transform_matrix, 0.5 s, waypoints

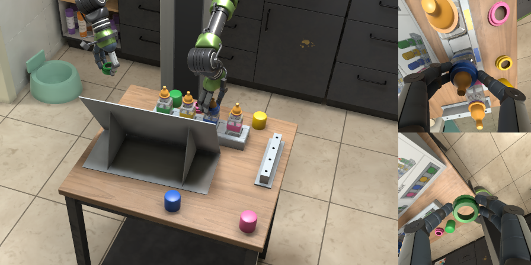R 504 -220 201, 0 0 -100, -71 -70 0, 39, tips 0 -28 145, 12 26 146, -12 31 146. L 566 146 125, 1 -1 -100, -81 58 -2, 41, tips 0 29 145, 12 -29 146, -12 -30 146. Base. Camera 1981 179 1299, -74 -4 -68, -9 99 4
right matrix: 0.705 -0.709 -0.003 0.504 -0.709 -0.705 0.000 -0.220 -0.002 0.002 -1.000 0.201; gripper: 0.039; thumb: 0.000 -0.028 0.145; index: 0.012 0.026 0.146; middle: -0.012 0.031 0.146
left matrix: -0.582 -0.813 0.011 0.566 -0.813 0.582 -0.010 0.146 0.002 -0.015 -1.000 0.125; gripper: 0.041; thumb: 0.000 0.029 0.145; index: 0.012 -0.029 0.146; middle: -0.012 -0.030 0.146
base: 0.000 0.000 0.000

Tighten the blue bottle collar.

right matrix: 0.705 -0.709 -0.002 0.504 -0.709 -0.705 0.000 -0.220 -0.002 0.001 -1.000 0.201; gripper: 0.024; thumb: 0.000 -0.006 0.138; index: 0.012 0.013 0.143; middle: -0.012 0.006 0.137
left matrix: -0.950 0.311 0.010 0.567 0.311 0.950 -0.012 0.147 -0.013 -0.008 -1.000 0.125; gripper: 0.026; thumb: 0.000 0.005 0.137; index: 0.012 -0.009 0.141; middle: -0.012 -0.010 0.141
